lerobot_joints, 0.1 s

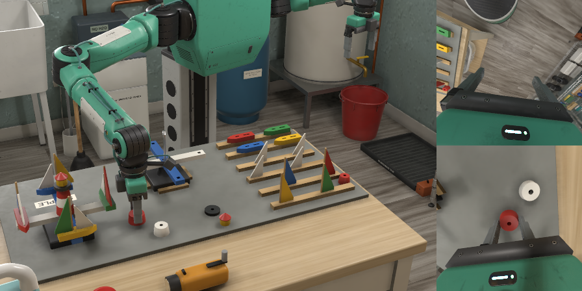R joints 86 75 -97 73 92 -79 111, 558 -665 888, 0 0 -100, 92 -39 0, 42. L joints 105 58 -87 121 -75 100 -116, 471 260 1095, 0 1 -100, 0 100 1, 110. Torso joints 616. Base. Camera 1748 -1349 1833, -68 55 -48, 62 78 1
{"right_j1.pos": 86.2, "right_j2.pos": 75.1, "right_j3.pos": -96.9, "right_j4.pos": 73.3, "right_j5.pos": 92.1, "right_j6.pos": -79.4, "right_j7.pos": 111.0, "right_grip.pos": 38, "left_j1.pos": 105.2, "left_j2.pos": 58.1, "left_j3.pos": -86.8, "left_j4.pos": 120.6, "left_j5.pos": -74.8, "left_j6.pos": 100.0, "left_j7.pos": -116.0, "left_grip.pos": 100, "t1.pos": 615.8, "forward.pos": 0.0, "left.pos": 0.0, "turn_left.pos": 0.0}

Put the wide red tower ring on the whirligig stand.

{"right_j1.pos": 88.7, "right_j2.pos": 77.5, "right_j3.pos": -95.2, "right_j4.pos": 78.5, "right_j5.pos": 91.0, "right_j6.pos": -83.4, "right_j7.pos": 111.2, "right_grip.pos": 29, "left_j1.pos": 105.3, "left_j2.pos": 58.1, "left_j3.pos": -86.7, "left_j4.pos": 120.6, "left_j5.pos": -74.8, "left_j6.pos": 100.0, "left_j7.pos": -116.0, "left_grip.pos": 100, "t1.pos": 615.9, "forward.pos": 0.0, "left.pos": 0.0, "turn_left.pos": 0.0}
